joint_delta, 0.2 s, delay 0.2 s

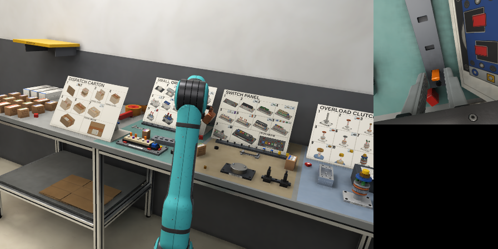R joints -23 13 92 0 75 108, 726 276 39, 0 0 -100, 100 8 0, 26. Base. Camera -716 -399 601, 85 43 -32, 48 -87 9

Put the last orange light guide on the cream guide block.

R500501502499498500474 B500500500
